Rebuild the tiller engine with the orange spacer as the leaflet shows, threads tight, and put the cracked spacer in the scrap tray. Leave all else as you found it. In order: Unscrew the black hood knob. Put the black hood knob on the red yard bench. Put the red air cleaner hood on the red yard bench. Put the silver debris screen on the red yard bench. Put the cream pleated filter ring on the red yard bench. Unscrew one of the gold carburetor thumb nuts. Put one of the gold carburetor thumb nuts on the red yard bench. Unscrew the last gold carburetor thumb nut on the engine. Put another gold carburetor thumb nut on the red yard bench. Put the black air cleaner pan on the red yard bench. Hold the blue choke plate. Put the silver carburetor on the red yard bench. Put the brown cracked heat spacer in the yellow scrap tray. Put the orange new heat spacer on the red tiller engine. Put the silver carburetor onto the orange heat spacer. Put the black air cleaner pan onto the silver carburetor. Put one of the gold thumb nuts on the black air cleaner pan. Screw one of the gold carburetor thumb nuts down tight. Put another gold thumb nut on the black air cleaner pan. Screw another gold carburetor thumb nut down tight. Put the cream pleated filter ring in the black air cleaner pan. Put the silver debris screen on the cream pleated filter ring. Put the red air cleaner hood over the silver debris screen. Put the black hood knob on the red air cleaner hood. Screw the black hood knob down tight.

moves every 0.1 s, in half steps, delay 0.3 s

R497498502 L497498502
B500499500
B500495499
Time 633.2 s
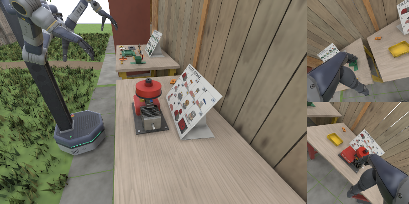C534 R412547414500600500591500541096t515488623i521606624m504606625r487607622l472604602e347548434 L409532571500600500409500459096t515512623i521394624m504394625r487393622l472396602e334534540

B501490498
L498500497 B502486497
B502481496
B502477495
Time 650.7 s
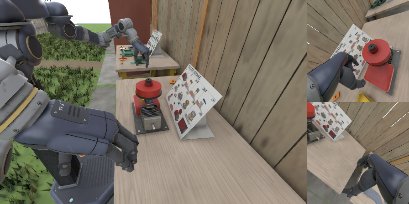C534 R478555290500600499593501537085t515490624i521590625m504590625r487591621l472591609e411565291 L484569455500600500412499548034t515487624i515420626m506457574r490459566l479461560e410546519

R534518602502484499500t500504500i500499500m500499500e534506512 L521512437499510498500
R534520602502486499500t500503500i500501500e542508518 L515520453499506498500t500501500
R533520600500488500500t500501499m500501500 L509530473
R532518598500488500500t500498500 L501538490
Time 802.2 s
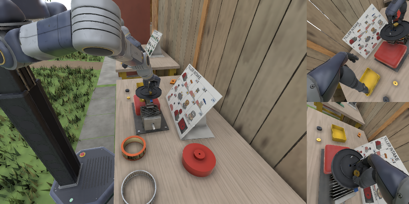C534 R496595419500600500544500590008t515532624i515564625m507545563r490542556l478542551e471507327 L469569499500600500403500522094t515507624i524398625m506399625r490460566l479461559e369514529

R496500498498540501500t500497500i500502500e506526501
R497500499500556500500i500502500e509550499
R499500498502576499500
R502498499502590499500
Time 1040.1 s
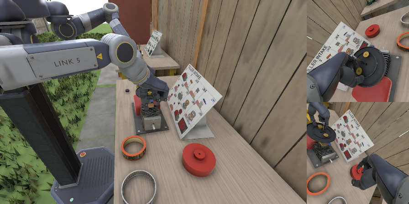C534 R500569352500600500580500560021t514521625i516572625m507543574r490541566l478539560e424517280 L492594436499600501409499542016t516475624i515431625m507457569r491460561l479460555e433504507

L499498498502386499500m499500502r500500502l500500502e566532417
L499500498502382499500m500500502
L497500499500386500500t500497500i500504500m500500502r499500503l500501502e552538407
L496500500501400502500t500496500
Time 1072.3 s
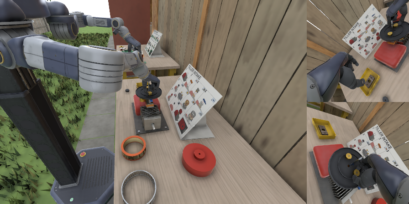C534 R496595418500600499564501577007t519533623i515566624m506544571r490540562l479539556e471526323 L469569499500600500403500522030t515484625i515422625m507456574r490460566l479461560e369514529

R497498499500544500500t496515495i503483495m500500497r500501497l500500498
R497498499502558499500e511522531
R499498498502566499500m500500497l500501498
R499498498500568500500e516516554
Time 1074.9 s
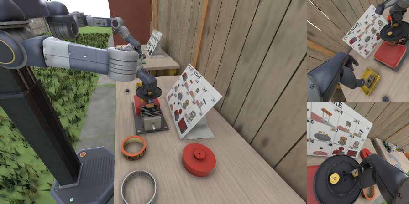C534 R496595418500600500590500457008t509531623i515565625m506545563r490543556l478542551e476533353 L469569499500600500403500522030t515484625i515422625m507456574r490460566l479461560e369514529

R492498503502400499500i502492498
R490498506503402501500t502505499i502493499m500498511r500498510l501497509e480468425
R484500513502406503500t502512497i503485497m500498508r500498508l501498507e485446455 Le503498501
R477500520504420502500t503517495i504479495m500500502r500500502l500500502e495424492
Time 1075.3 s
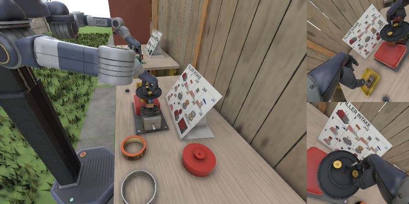C534 R497595418500600499598500521017t513527624i514573625m506545563r490543556l478542551e475527335 L469569498500600500403500522030t515484625i515422625m507456574r490460566l479461560e369514529

R473498525t502514496i504479495m500500497r500500497l501500498e500450507
R465498527505490504500m500500497r500500497l501501498e503490508
R461498525503512505500t500504499i503482495m500500497r500500497l500501498e506512513
R460498523504526507500t500503500i503482495m500500497l500500498e508520516
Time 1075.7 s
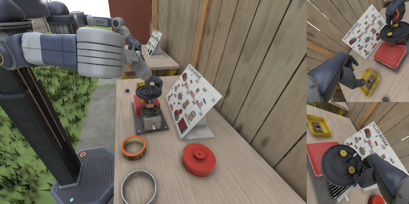C534 R500595415502600498566500575002t516540621i514571625m506543570r490541563l479540557e472515324 L469569497500600500403500522030t515484625i515422625m507456574r490460566l479461560e369513529

R462498522506544506500i503481495m500501498r500501497l500500498e512528530
R465498523505556504500t500502500i504480494m500501498l500501498e516530540
R470500519505560504500t499481506i501496500m500501501r500500501l501500500e516528551
R481502512502564503500t502475508i499503502m500500507r500499506l500499505e516526559
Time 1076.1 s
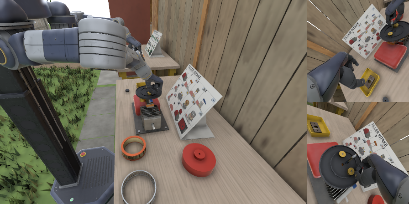C534 R500595416502600498574500567000t517548619i514568625m506543565r490541559l479541554e472515326 L469569498500600500403500522030t515484625i515422625m507456574r490460566l479461560e368513529

R483502511502566503500t503472508i499503501e514524570
R483506506502566503500t505471507e511516576
R485508507501568502500t509473506m500500502r500500502l500500502e509512573
R489510505499568503500t511475504m500500502r500500502e504520573
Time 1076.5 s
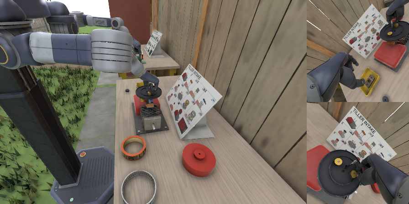C534 R498594418501600500597499526000t508548619i516562625m506544566r490541560l479540554e475520336 L468569499500600500403500522030t515484625i515422625m507456574r490460566l479461560e368513529

R497506502498568501500t508495501i500499500m500500502r500500502l500500502e501522561
R497502499500558500500t501510499m500500502r500500502
R495500496500532500500t498513499i500498500m500500502
Rt498510499i500498500l501499501
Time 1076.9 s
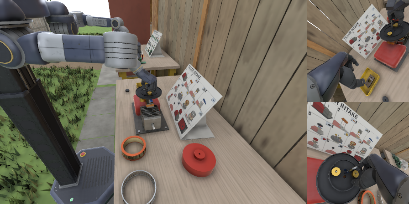C534 R496595419500600500597500475020t515518626i515564625m506543572r490541564l478540558e477523350 L468569499500600500403500522030t515484625i515422625m507456574r490460566l479461560e369513529

Rt499505499i500497500
Rt500504499i500496499
Rl500500499
R498500497500496500500t500501500i500499500
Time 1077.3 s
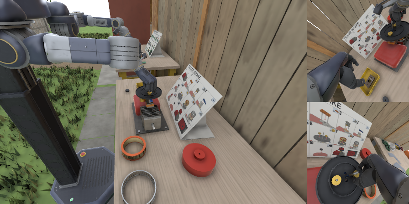C534 R496595419500600501586500450010t516528625i515564626m507543574r490540566l478539560e477526357 L469569499500600500403500522030t515484625i515422625m507456574r490460566l479461560e369513529

R498500497500482500500t500498500i500501500l500501500
R498500497500450500500t500497500i500503500e502482458
R499500498500422500500t500496500i500504500
R500500496500410500500t500496500i500504500e497474418
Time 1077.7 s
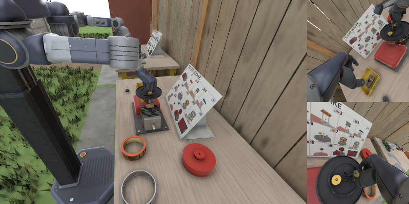C534 R496595419500600500588500453010t516529625i515564626m507543574r490540566l479539559e477526356 L469569499500600500403500522030t515484625i515422625m507456574r490460566l479461560e369513529

R500500496500406500500t500497500i500504500l500499500e490470414
R499498498501404502500
R499498498501406502500t499507500i500494500e481472422
R500498496502412499500t497506500i500494500
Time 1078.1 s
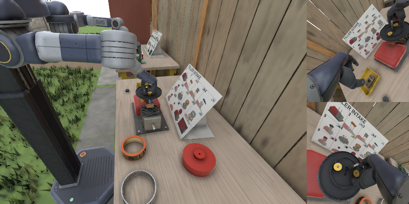C534 R496595419500600500600500509017t515524625i515568626m507544574r490540566l479540560e477521344 L469569499500600500403500522030t515484625i515422625m507456574r490460566l479461560e369513529

R498500494502418499500i500494500e485438476
R501498494502450499500t498505498i501493498m500500499r500500499l500500499
R507496496502488499500t498509497i502485495m500500497r500500497l501500497
R504498495503514501500
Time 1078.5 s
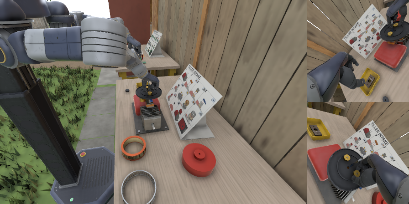C534 R495595420500600499571501571009t518531625i515566626m507543574r490540566l479539560e473515329 L469569499500600500403500522030t515484625i515422625m507456574r490460566l479461560e369513529

R501498494500532500500t497512496m500500497r500500497l501501497
R501498494500548500500t497515495i502485495m500500497r500500497l501500497
R504498495499562498500t499514495m500500497l500500498
R505498492499570498500t501514495i502483494m500500497r500500497l500500498e514524541
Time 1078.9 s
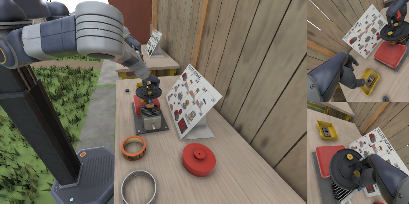C534 R495595420499600500566500575007t518532624i516564625m507544571r490540563l479539557e472509328 L469569499500600499403500522030t515484625i515422625m507456574r490460566l479461560e369513529

R506498491499574498500i502484494m500500497l500500498e515520552
R505498490499574498500t505515495i501483494m500500497r500500497l500501498e513518558
R506496487499574498500t508517494m500500497r499501498l500501498e511518565
R502496489499574498500t510518494m500500497r499501498e508518568
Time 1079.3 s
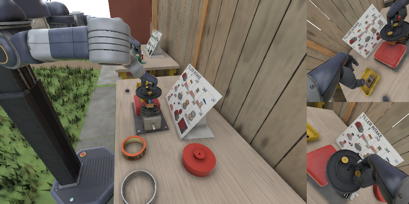C534 R495595420499600501592500540006t512533623i517564625m507544568r491540560l479539554e474515333 L468569499500600500403500522030t515484625i515422625m507456574r490460566l479461560e369513529

R498498494497572499500m500501498l500501499e507522567
R498498497498570501500e502520563
R499498503500564500500t508520493i502485495r500501499l500501499e500508562
R499498503500544500500t509519494
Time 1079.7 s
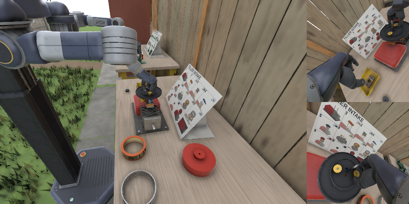C534 R496595419500600500599500487008t513530624i515563625m507544564r490541557l479540552e477519346 L469569499500600500403500522030t515484625i515422625m507456574r490460566l479461560e369513529

hold
Rt512519494r500502499
Rt513519494i502486496
Rt512516495i502489496r500501500
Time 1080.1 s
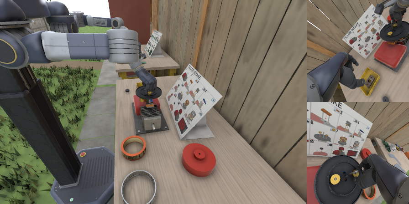C534 R496595419500600500587500451008t511531624i515562624m507545563r490542556l478541551e477522357 L469569499500600500403500522030t515484625i515422625m507456574r490460566l479461560e369513529

R498498501500500500500t505507499i501495499r500499500
R498498501500494500500t497500500i500500499
R500498500502466499500t497498500i500501500r500499500e501486476
R499500498502432499500t498497500i500502500
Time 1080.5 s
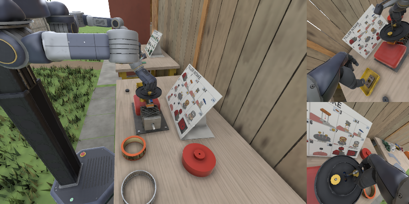C534 R496595419500600500587500451008t514530624i516563625m507545563r490543556l478542551e477522357 L469569499500600500403500522030t515484625i515422625m507456574r490460566l479461560e369513529

R498498497500414500500t499497500i500502500e498472423
R498498497500406500500e493470414
R498498497502404499500i500501500e486472416
R498500497502404499500t504504500m499499511r500498509l501498508
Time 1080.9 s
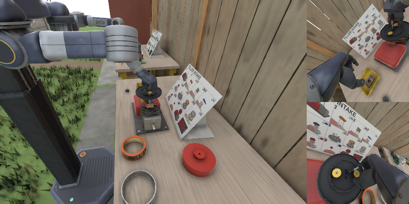C534 R496595419500600500599500484013t511527624i515566625m507545563r490542556l478542551e477519351 L469569499500600499403500522030t515484625i515422625m507456574r490460566l479461560e369513529

R498500497501408502500i499498501r500498510l501498509e481472436
R500502496501416502500e483450466
R501500497502436499500t501500500i500499500e488440496
R503498498502474499500t500506498i502492497m500500499r500501499l500500499
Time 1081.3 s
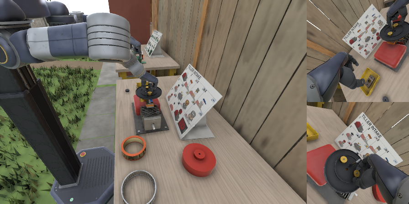C534 R495595419500600499585500553012t514528624i515568625m506543569r490540561l479540555e474513334 L468569499500600500403500522030t515484625i515422625m507456574r490460566l479461560e369513529

R502500499503506501500t500514496i503485495m500500497r500500497l500500497
R499500498501524502500t500519494i502483495
R498500497500540500500i502485495m500500497r500500497l501500497
R501500497499556498500t502519494i502484495m500500497r500500497
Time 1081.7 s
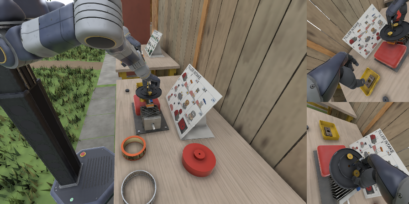C534 R496595419500600500561500579009t516530624i516565625m506543573r490540565l479539559e472503331 L469569499500600500403500522030t515484625i515422625m507456574r490460566l479461560e369513529

R502498496499566498500t503513497i501489497m500500497r500500497l501501498
R502498496500570500500t505515496i501488497m500500497r500500497l500500498e514524548
R501500497502570499500t505513496i500489497m500500497l500500498
R499500498499568498500t506515495i501489496m500500497r500501497l500500498e512518563
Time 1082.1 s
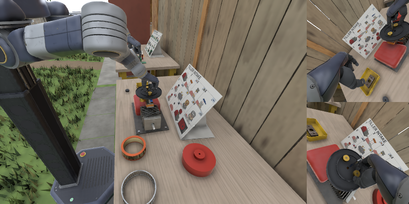C534 R495595419500600500584500554008t512531624i517565625m506544569r490540561l479540555e473509332 L468569499500600500403500522030t515484625i515422625m507456574r490460566l479461560e369513529

R497498499500568500500t507517495i501487496m500500497l500501498
R497500499500570500500t508519494i501486496m500501498e506520568
R497498502500568500500t510519494r499501499l500501499
R498498504500566500500m500501499l500501499e500518559
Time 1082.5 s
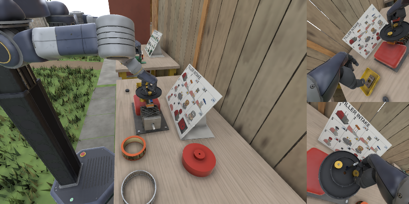C534 R496595419500600500600500505007t510532623i517564624m506544565r491541558l479540553e476514343 L469569499500600500403500522030t515484625i515422625m507456574r490460566l479461560e369513529

R499498506500552500500t511517495r499502499e497502552
R500498507500526500500t512515495i501490496
Rt514514496i501491497
Rt515512497i501493498
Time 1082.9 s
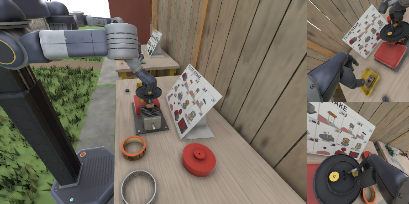C534 R496595418500600500590500456004t508534623i516562624m506545563r490542556l478542551e477518355 L469569498500600500403500522030t515484625i515422625m507456574r490460566l479461560e369513529

Rt514511497
R500500500500500500500
hold
Ri500494498
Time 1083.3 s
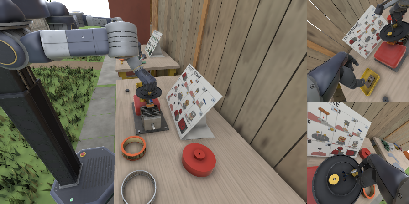C534 R495595418500600499587499450003t510535623i516562624m506545563r490543556l478542551e477518359 L468569498500600500403500522030t515484625i515422625m507456574r490460566l479461560e369514529

Ri500495498
Rt507506498i500497499
Rt502501500i500499500
Rt500499500i500501500
Rt501498500i500502500
Rt502497500i500504500
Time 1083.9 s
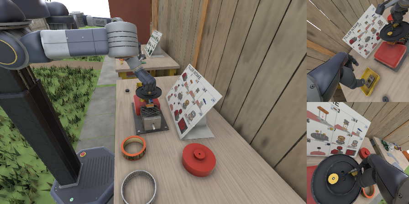C534 R495595417500600499586499450002t512535623i516561624m506545562r490543556l478542551e477518359 L468569499500600500403500522030t515484625i515422625m507456574r490460566l479461560e369514529

Rt503493500i500506500m500500501r500500501l500500501
Rt506489501i500509501m500499505r500498504l500498504
Rt506489501i499505501m500498507r500499503l500499503
Rt503494501i499503501m500499507r500499506l501498505
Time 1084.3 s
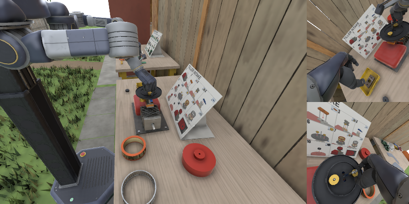C534 R495595418501600499586499449007t509532623i516564624m506545563r490543556l478542551e477518359 L469569499500600500403500522030t515484625i515422625m507456574r490460566l479461560e369514529

Rt501499500m500500506r500499505l500500503
R499494498m500500502r500499505l500500503
R499482503503500501500m500500502r500500502
R500466504m500500502r500500502l501500502
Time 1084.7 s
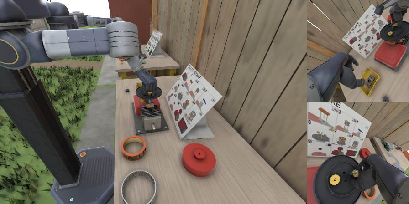C534 R496595418500600499586499450022t515520624i515571625m506543569r490541560l478540555e477518359 L469569499500600500403500522030t515484625i515422625m507456574r490460566l479461560e369513529

R498448501
R499434498e497464495
R499430498m500501501l500499501e496460493
R498436497500498500500e495462492
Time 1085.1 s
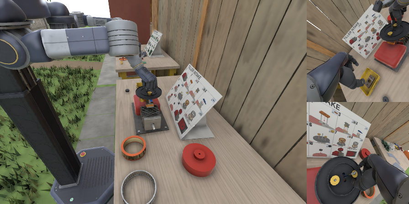C534 R496591419500600500586500450021t516521624i515572625m506543573r490540565l478540558e477516358 L469569499500600500403500522030t515484625i515422625m507456574r490460566l479461560e369513529

R497448485
R500460471500494500500
R503474446500482500500l501500500
R505484423500470500500
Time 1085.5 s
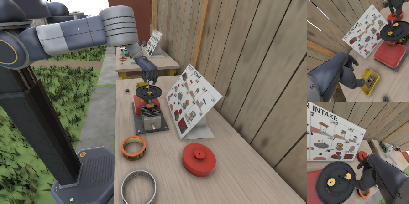C534 R496577419500600500587500450021t516521624i515572625m506543574r490540566l478539560e476508356 L469569499500600500403500522030t515484625i515422625m507456574r490460566l479461560e369513529

R505490409500460500500e474478371
R504494402500452500500e457480363
R502498406500446500500e445510355
R502498411501446502500e431542352
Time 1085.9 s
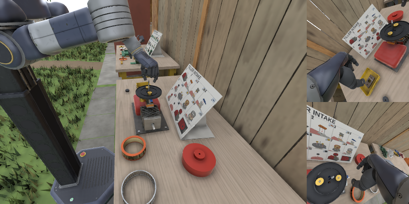C534 R497571408500600500593500462022t516521624i515572625m506543574r490540566l479539560e474503342 L469569499500600499403500522030t515484625i515422625m507456574r490460566l479461560e369514529

R505498411501446502500e415558360
R506498410500446500500e402546380
R505498409500448500500e392528398
R502498411500450500500e391516420
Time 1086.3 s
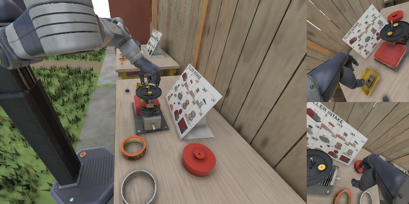C534 R498570388500600500600500500022t516521624i515572625m506543574r490540566l479539560e462505310 L468569499500600500403500522030t515484625i515422625m507456574r490460566l479461560e369514529

R504496417499456498500
R505496426499464498500
R505498437502472499500
R502498451500480500500e464518485
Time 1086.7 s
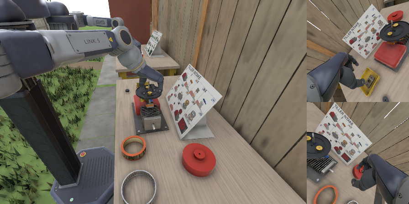C534 R499570369499600500592501539022t516521624i515572625m506543574r490540566l479539560e439512288 L469569499500600500403500522030t515484625i515422625m507456574r490460566l479461560e369514529

R500498467500488500500e477510491
R499500479500494500500e488504496
R498500489e493502497
R498500494
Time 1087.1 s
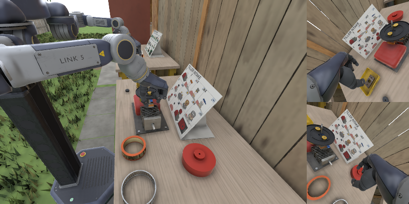C534 R500569355500600501581500558022t516521624i515572625m506543574r490540566l479539560e426517281 L469569499500600500403500522030t515484625i515422625m507456574r490460566l479461560e369514529

hold
hold
hold
R497498499t499500501i500501500
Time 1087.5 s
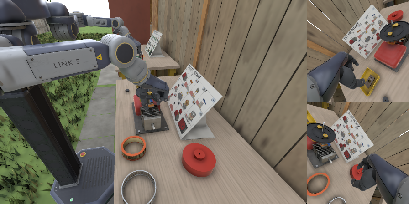C534 R500569352500600501580499560022t516521624i515572625m506543574r490540566l479539560e424518280 L469569499500600500403500522030t515484625i515422625m507456574r490460566l479461560e369514529

Rt499491502i500513500m499501507r500500502
Rt499471499i500530496m498517528r499504520l501497507
Rt500455490i502542489m498554539r496533545l498510533
Rt500457483i505542482m498576525r496572540l493549543
Rt500472483i504526486m500567502r499582514l489583515
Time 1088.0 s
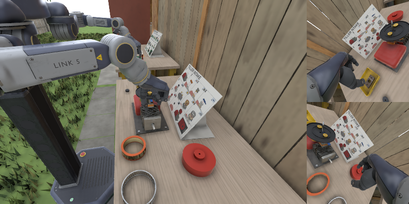C534 R500569352500600501580500560032t515515625i515581626m506544580r490540568l479539560e424518280 L469569499500600500403500522030t515484625i515422625m507456574r490460566l479461560e369514529

Ri504513492r501552494l493569492
Rt500496496l498534483
Rr500508495l501509491
R496502500i500499501r500502499
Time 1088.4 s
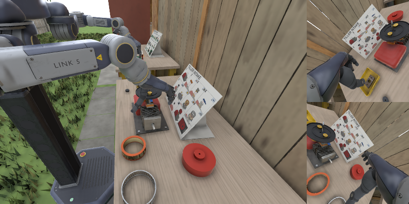C534 R500569352500600501580500560096t515466609i519627608m504624611r487618612l470604600e424518280 L469569499500600500403500522030t515484625i515422625m507456574r490460566l479461560e369514529

R492512503t500504502i500496502m500499501
R487526506500504500500t500501501i500499501m500500501
R481542507500508500500t500504503i500497502m500498501r500500501
R475558509500510500500t500508505i500495503m500497501
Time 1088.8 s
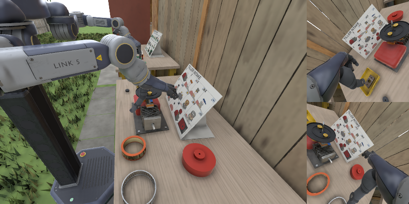C534 R500570352500600500580500560096t515464607i521629608m504630608r487628606l471621589e424518280 L469569499500600500403500522030t515484625i515422625m507456574r490460566l479461560e369514529

R469574511500514500500t500499499i500499500m500500501
R464586514500518500500t500502502i500499501m500499501
R462592515499522498500t500496498i500503499m500501500
R460594516499524498500m500499501
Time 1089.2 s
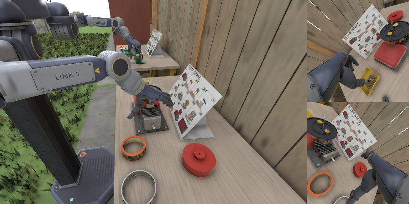C534 R496581354500600500584500555096t515471611i521624611m504628609r487628607l471621589e423522280 L469569499500600500403500522030t515484625i515422625m507456574r490460566l479461560e369514529

R460594516500524500500e482592516
R462592515500522500500e473596525
R465588516499520498500e465596530
R466584514499518498500
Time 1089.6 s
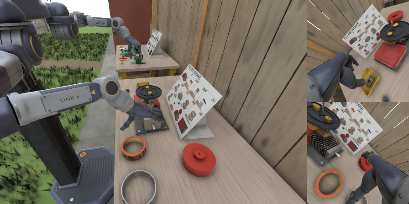C534 R487602357500600501592500540096t515467609i521627610m504628610r487628607l471621589e420537281 L469569499500600500403500522030t515484625i515422625m507456574r490460566l479461560e369514529

R470574512497514499500
R478562510497510499500
R484552505500508500500
R488542503
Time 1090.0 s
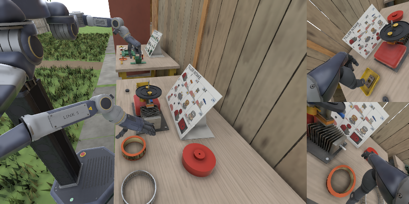C534 R480621361500600501597500526096t515467609i521627610m504627611r487628607l471621589e412557287 L469569499500600500403500522030t515484625i515422625m507456574r490460566l479461560e369514529

R491528501
R497516499
R497508499
R497504499
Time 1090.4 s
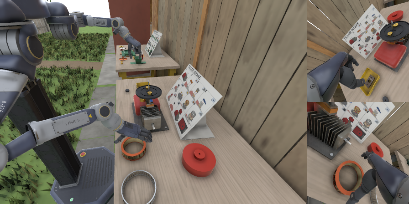C534 R477632362500600500598500521096t515467609i521627610m504627611r487628607l471621589e407566292 L469569499500600500403500522030t515484625i515422625m507456574r490460566l479461560e369514529

R499502498
hold
hold
R498510501
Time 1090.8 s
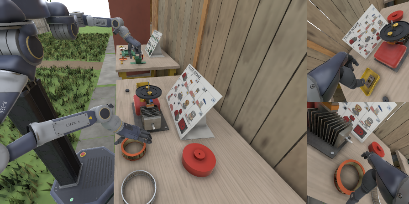C534 R477634362500600500598500521096t515467609i521627610m504627611r487628607l471621589e406567293 L469569499500600500403500522030t515484625i515422625m507456574r490460566l479461560e369514529

R498520501
R500526500
R499528498
R497522499
R497516499t500502503i500495504m500496504r500495504l501495505
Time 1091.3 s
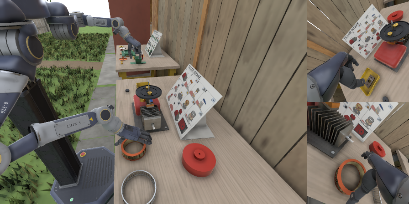C534 R477636363500600500598500521096t515467609i521627610m504627611r487628607l471621589e406568293 L469569499500600500403500522030t515484625i515422625m507456574r490460566l479461560e369514529

R499508498t500509507i500487509m500488509r500488509l501488511
R499504498t500512508i500487509m500488509r500488509l501488510
Ri500488508m500487508r500488508
Rt501501501i500496503m500497502r500495503l500500499
